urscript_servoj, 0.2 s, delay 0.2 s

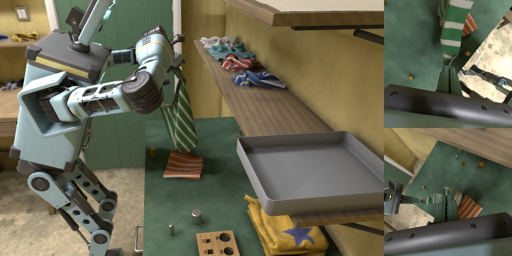R joints 127 31 -74 113 -92 81 44, 469 -29 1197, 43 38 -82, 66 -75 0, 2. L joints 98 55 -70 134 -94 74 19, 387 128 1022, 17 -43 -88, -87 -49 8, 2. Torso joints 449. Base. Camera 393 -1240 1600, 9 88 -47, 99 -10 0
servoj([2.2110, 0.5366, -1.2932, 1.9704, -1.6124, 1.4136, 0.7761]) # right
rq_move(250) # right
servoj([1.7084, 0.9553, -1.2286, 2.3432, -1.6450, 1.2920, 0.3323]) # left
rq_move(251) # left
set_torso([0.449])
set_base([0.000, 0.000, 0.0000])

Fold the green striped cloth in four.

servoj([2.2170, 0.5514, -1.2896, 1.9809, -1.6059, 1.4278, 0.7838]) # right
rq_move(255) # right
servoj([1.7158, 0.9453, -1.2287, 2.3426, -1.6483, 1.3017, 0.3344]) # left
rq_move(254) # left
